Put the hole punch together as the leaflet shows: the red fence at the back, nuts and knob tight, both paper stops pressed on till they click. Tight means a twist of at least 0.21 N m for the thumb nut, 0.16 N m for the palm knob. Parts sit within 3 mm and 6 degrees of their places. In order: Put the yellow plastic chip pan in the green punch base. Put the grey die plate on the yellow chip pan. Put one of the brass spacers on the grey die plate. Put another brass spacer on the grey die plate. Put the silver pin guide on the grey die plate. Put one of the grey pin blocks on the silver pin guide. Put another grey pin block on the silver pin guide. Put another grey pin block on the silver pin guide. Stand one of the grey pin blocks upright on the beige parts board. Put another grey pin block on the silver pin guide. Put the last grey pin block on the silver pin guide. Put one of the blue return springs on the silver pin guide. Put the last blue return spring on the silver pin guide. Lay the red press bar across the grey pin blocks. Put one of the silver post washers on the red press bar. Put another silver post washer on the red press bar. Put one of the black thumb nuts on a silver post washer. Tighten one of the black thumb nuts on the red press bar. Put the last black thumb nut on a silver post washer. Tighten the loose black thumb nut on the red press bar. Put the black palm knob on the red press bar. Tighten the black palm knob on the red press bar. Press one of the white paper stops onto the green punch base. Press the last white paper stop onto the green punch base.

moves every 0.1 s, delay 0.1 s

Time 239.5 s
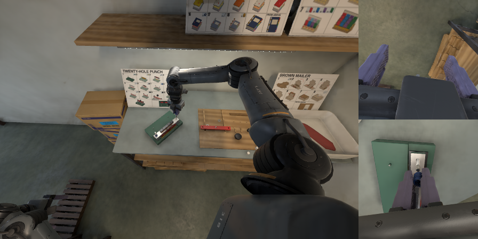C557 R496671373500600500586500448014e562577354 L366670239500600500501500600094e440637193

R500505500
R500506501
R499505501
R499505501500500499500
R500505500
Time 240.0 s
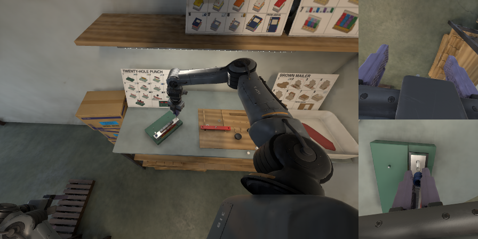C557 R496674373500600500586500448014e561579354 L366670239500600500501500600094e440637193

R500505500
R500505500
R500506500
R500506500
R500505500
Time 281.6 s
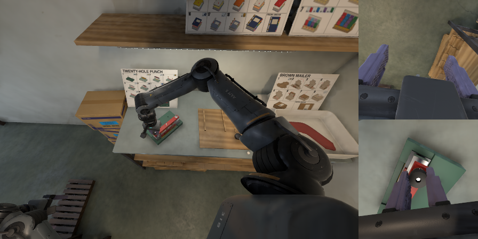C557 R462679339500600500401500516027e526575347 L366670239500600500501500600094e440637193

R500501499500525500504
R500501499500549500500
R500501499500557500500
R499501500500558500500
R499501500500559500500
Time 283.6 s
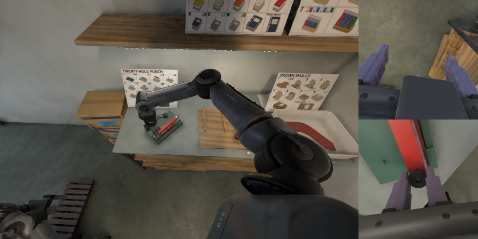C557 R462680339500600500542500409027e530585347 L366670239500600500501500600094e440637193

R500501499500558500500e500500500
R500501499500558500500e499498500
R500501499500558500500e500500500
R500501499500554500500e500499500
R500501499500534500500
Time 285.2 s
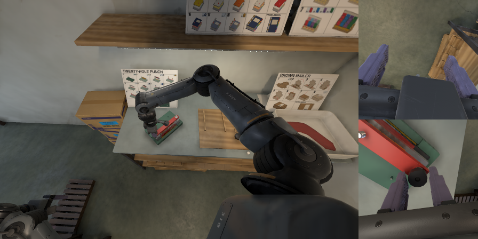C557 R462680339500600500528500404036e528580347 L366670239500600500501500600094e440637193

R499500500500441500500
R500500501500441500500
R500499500500441500500e495485498
R500500500500441500500
R499500500500441500500
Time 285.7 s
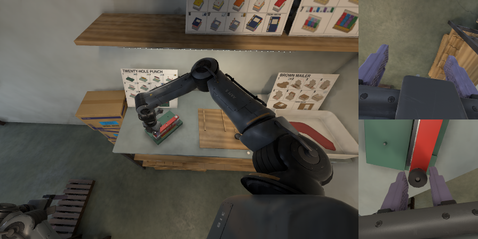C557 R462680339500600500599500484036e525573346 L366670239500600500501500600094e440637193

R500500500500442500500
R500500500500442500500e494484498
R500500500500441500500
R500500500500441500500e498492499
R500500500500441500500
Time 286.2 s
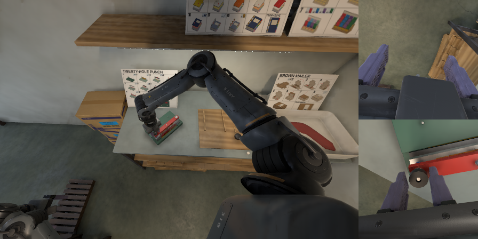C557 R462680339500600500557500582036e522567345 L366670239500600500501500600094e440637193

R501500500500441500500e500498500
R499499500500441500500e501501501
R500500501500441500500e500500500
R500500500500441500500e500500500
R500500500500441500500e502501501
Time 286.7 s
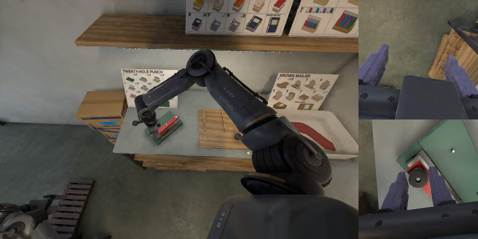C557 R462680339500600500451500587036e522566345 L366671239500600500501500600094e440637193

R500500500500441500500e500499500
R500500500500441500500
R499500500500445500486
R500501500500467500500
R501500499500494500500
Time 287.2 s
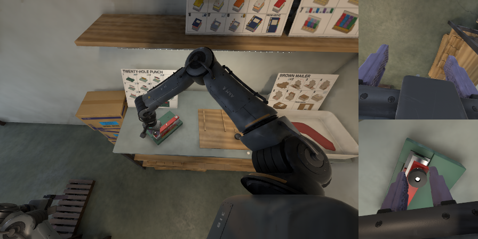C557 R462680339500600500400500510036e520564343 L366671239500600500501500600094e440637193

R501500500500525500500e509514506
R500500500500548500500
R500500500499558500500
R500500500499559500500
R500500500500559500490
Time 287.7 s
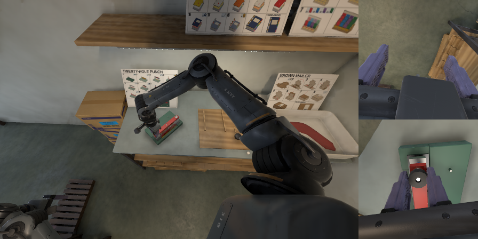C557 R462680339500600500439500579029e525572346 L366670239500600500501500600094e440637193

R500500500500559500500
R500500500500559500500
R500500500500559500500e502507501
R500500500500559500500
R500500499500559500500
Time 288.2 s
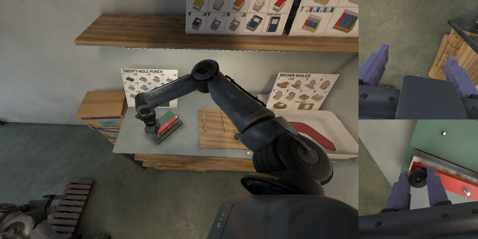C557 R462679339500600500545500589029e527577347 L366670239500600500501500600094e440637193

R500500499500559500500
R500500499500559500500e503509500
R500500499500559500500
R500500499500559500500
R500500499500559500500
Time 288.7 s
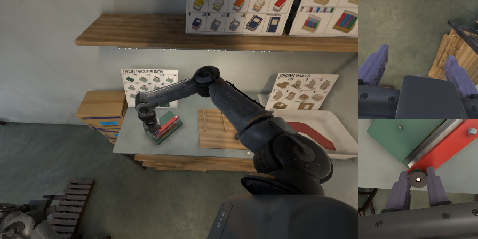C557 R462680339500600500600500498029e529583347 L366670239500600500501500600094e440637193

R500500499500559500500e503505500
R500500499500559500500
R500500499500558500500e500498500
R499500499500559501500
R499500499500559500500e500498500
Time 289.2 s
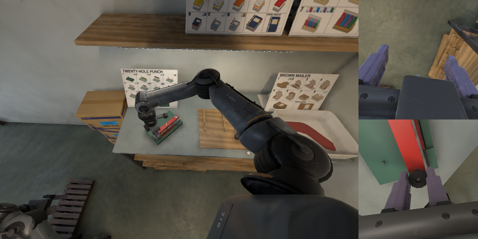C557 R462680339500600500541500409029e530586347 L366670239500600500501500600094e440637193

R499500499500559500500
R499500499500559501500e501497501
R499500500500559501500
R499500500500555500500e502503500
R499500500500534500500
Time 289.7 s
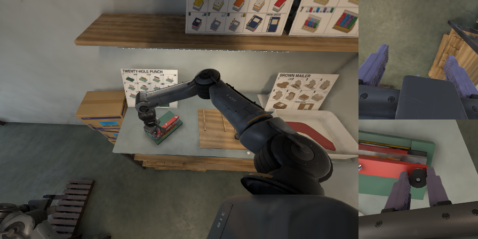C557 R462680339500600500438500422029e530585347 L366670239500600500501500600094e440637193

R499500500500512500500
hold
hold
R500500500500499500515
R500500500500494500507
R499500500500474500500
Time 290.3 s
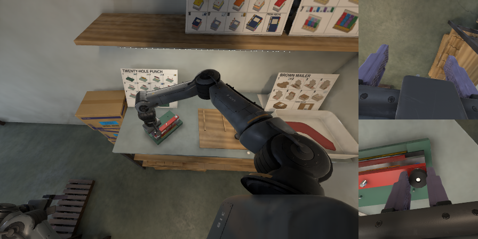C557 R462680339500600500431500428029e530586347 L366670239500600500501500600094e440637193

R499500500500454500500
R499500500500444500500
R500500500500441500500e496488500
R501500500500441500500
R500499500500441500500
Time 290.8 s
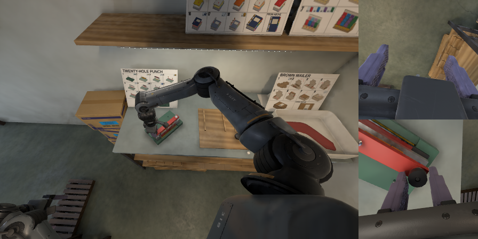C557 R462680339500600500515500401036e528581347 L366670239500600500501500600094e440637193

R500500500500441500500e495487499
R500500500500441500500
R500499501500441501500
R500500500500441500500
R500500500500441500500e493486498
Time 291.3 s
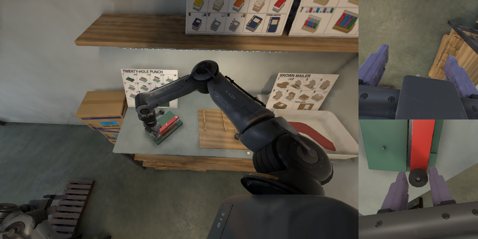C557 R462680339500600500596500471036e526575347 L366670239500600500501500600094e440637193

R499500500500441500500
R500500500500442500500
R500500500500441500500
R501500500500441500500e493484496
R500499500500441501500e497489498
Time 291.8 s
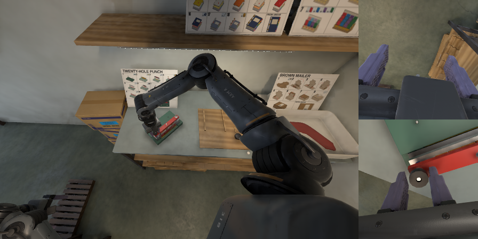C557 R462680339500600500567500574036e522567345 L366670239500600500501500600094e440636193

R500499500500441500500e500496500
R501500500500441500500e499500499
R499500500500441500500e500502500
R500500500500442500500
R500500500500442500500e500500500
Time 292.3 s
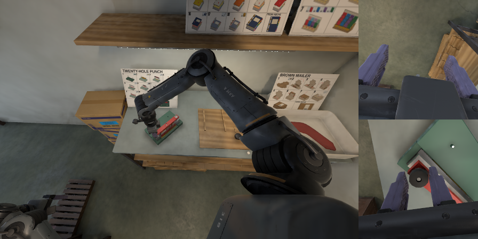C557 R462680339500600500463500593036e522566344 L366670239500600500501500600094e440637193

R500500500500441500500e503503502
R501501501500441500500
R500500500500445500487
R499499500500467500500
R500500500500494500500
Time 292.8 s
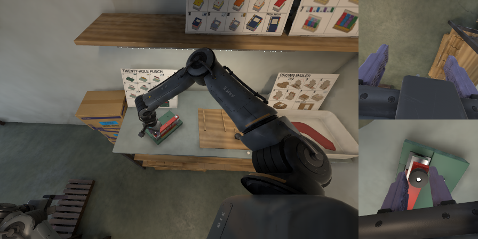C557 R462679339500600500401500514036e521564344 L366670239500600500501500600094e440637193

R500500500500524500500
R500500500500548500500
R500500500500558500500
R500500500500559500500
R500500500499558500493
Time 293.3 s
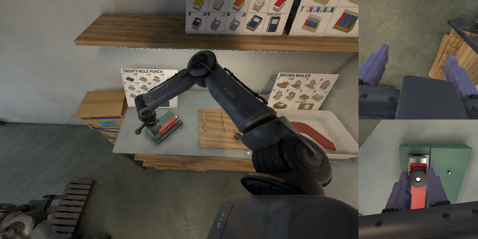C557 R462680339500600501432500574027e524570346 L366670239500600500501500600094e440637193

R500500500499559500504
R500500500500559500500
R500500500500559500500
R500500500500559500500
R500500500500559500500
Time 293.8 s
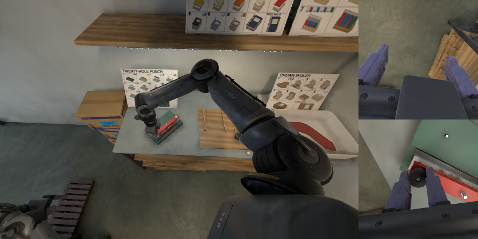C557 R462680339500600500537500593027e527578347 L366670239500600500501500600094e440637193

R500500500500559500500e503509500
R500500500500559500500
R500500500500559500500
R500500500500559500500
R500500500500559500500
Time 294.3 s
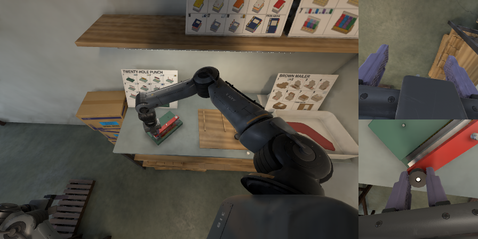C557 R462681339500600500600500507027e529585347 L366671239500600500501500600094e440637193

R500500500500559500500e502502501
R500500500500559500500e500498501
R500500500500559500500e500502500
R500500500500559500500e500500500
R500500500500559500500
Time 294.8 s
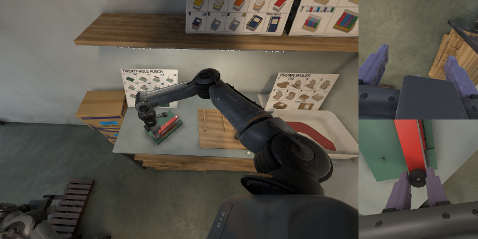C557 R462680339500600500549500413027e530585347 L366670239500600500501500600094e440637193

R500500500500559500500e499499500
R500500500500559500500
R500500500500559500500e499499500
R500500500500555500500e498498500
R500500500500534500500
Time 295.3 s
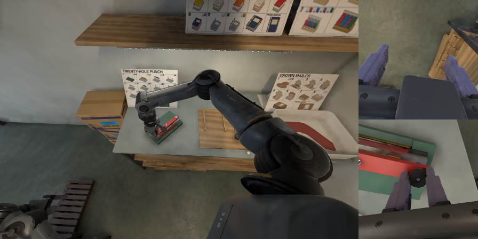C557 R462680339500600500444500417027e530585347 L366670239500600500501500600094e440637193

R500500500500512500500
hold
hold
R500500500500499500515
R500500500500494500509
R500500500500474500500
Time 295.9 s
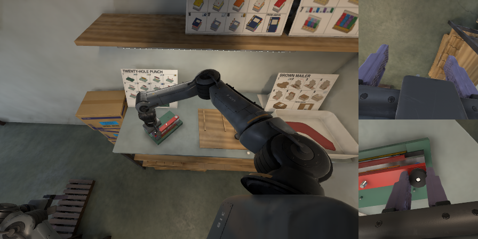C557 R462680339500600500430500429027e530586347 L366670239500600500501500600094e440637193

R500500500500454500500
R500500499500444500500e495488500
R500500500500442500500
R500500500500441500500
R500500500500441500500
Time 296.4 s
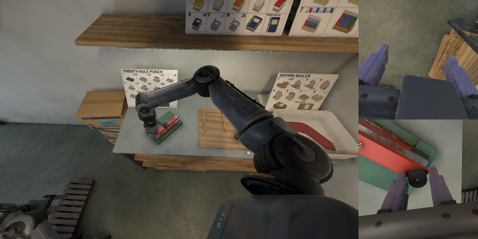C557 R462680339500600500513500401036e528581347 L366670239500600500501500600094e440637193

R500499500500441500500e495486499
R500500501500441500500
R500500500500441500500
R500500499500441500500e494488498
R500500500500441501500
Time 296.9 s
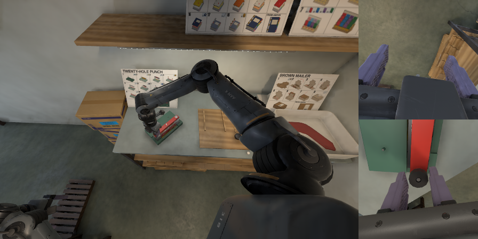C557 R462680339501600500595499469036e525574346 L366670239500600500501500600094e440637193

R500500501500441501500
R500500500500442500500e493485497
R500499500500441500500
R500499500500441500500e495490497
R500500500500441500500
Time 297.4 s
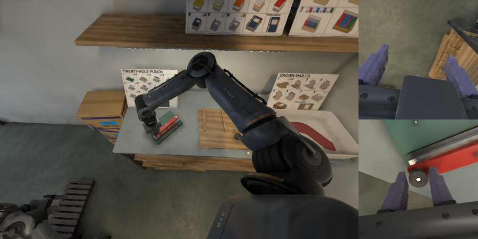C557 R462680339500600500569500573036e522567345 L366670239500600500501500600094e440637193

R500500500500441500500e501499501
R500500500500441500500e503504502
R501501500500442500500
R500500500500441500500e501499501
R499499500500441500500e501501501
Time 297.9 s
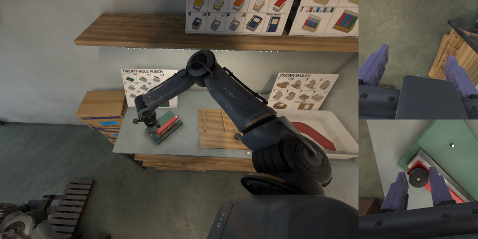C557 R462680339500600500465500594036e522566345 L366670239500600500501500600094e440636193

R500500501500441500500e500501500
R500501500500441500500
R500501500500445500486
R500499500500467500500
R500499500500494500500
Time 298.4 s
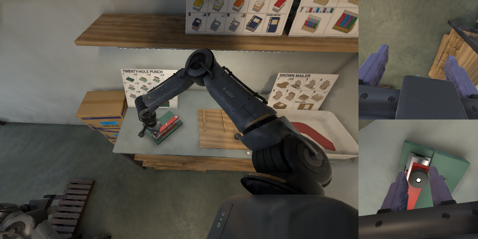C557 R462680339500600500401500516036e520564344 L366670239500600500501500600094e440637193

R500500500500525500500e509513506
R500500500500548500500
R500500500500558500500
R500500500500559500500
R500500500500559501490
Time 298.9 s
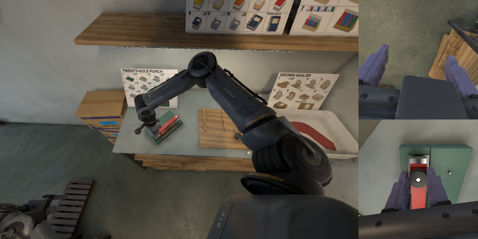C557 R462679339500600500434500575029e524571346 L366669239500600500501500600094e439636193

R500500500500559501500
R500500500500559500500e504509501
R500500500500559500500
R500500500500559500500e504509501
R500500499500559500500
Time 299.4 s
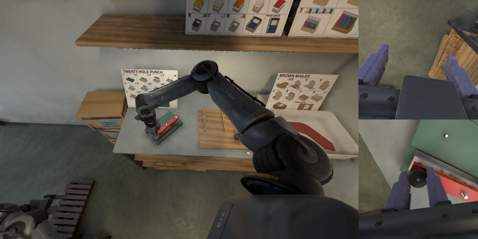C557 R462681339500600500538500592028e527579347 L366671239500600500501500600094e440637193

R500500499500559500500
R500500499500559500500e503509500
R500500499500559500500
R500500499500559500500
R500500499500559500500
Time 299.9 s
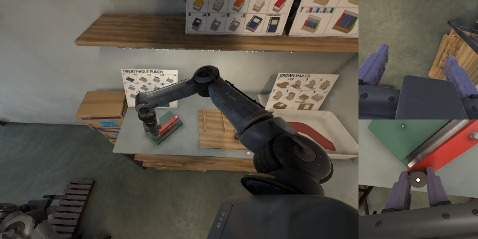C557 R462680339500600500600500505028e529584347 L366670239500600500501500600094e440637193

R500500499500559501500e502508500
R500500499500559501500e503502501
R500500499500559501500e501497501
R499500499500559500500
R499500499500559500500e500498500
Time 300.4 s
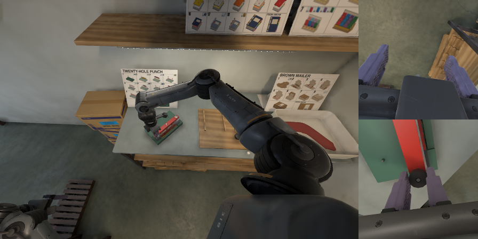C557 R462680339500600500548500412028e530586347 L366670239500600500501500600094e440637193

R499500499500559501500
R499500499500559500500e502500500
R499500500500559500500e501497500
R499500500500555500500
R499500500500534500500
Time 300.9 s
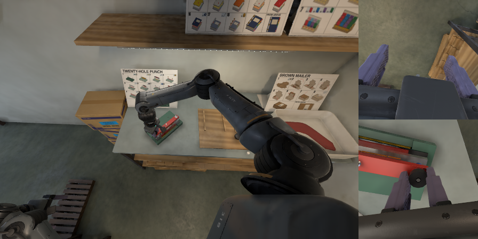C557 R462680339500600500442500418028e530586347 L366670239500600500501500600094e440637193

R500500500500512500500
hold
hold
R499500500500499500515
R499500500500494500508
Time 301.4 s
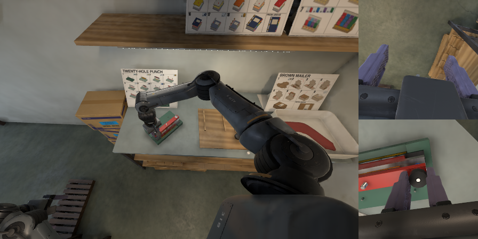C557 R462680339500600500427500432028e530587347 L366670239500600500501500600094e440637193

R499500500500474500500
R500500500500454500500e499490501
R501500500500444500500
R500500500500442500500
R500501500500441500500
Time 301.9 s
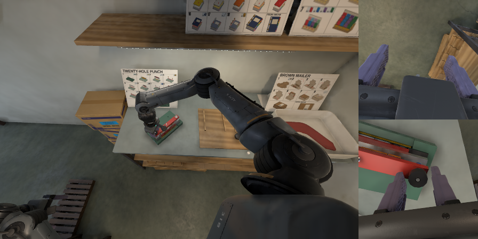C557 R462680339500600500489500401036e529583347 L366670239500600500501500600094e440637193

R500500500500441500500e497487500
R501500500500442500500
R500499500500441500500
R500500500500441500500e495488499
R500500500500441500500
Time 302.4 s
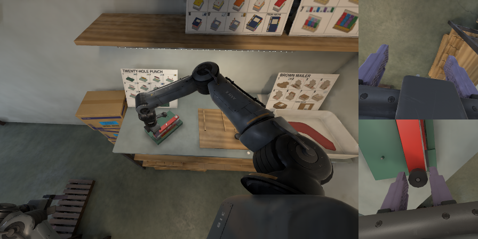C557 R462680339500600500585500447036e526576347 L366670239500600500501500600094e439637193

R500500500500441500500
R500500500500441500500e493486498
R500500500500441500500
R500500500500441500500
R500500500500442500500e493486496
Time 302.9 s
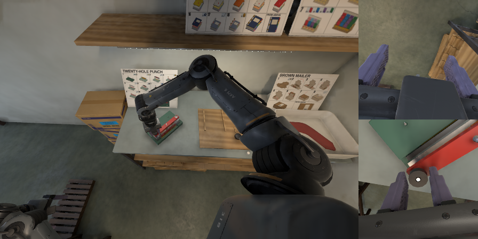C557 R462681339500600500584500554036e523570345 L366670239500600500501500600094e440637193

R500499500500442500500e495490497
R500499500500441500500
R500500500500441500500e500499500
R500500500500441500500e503504502
R500501501500441500500
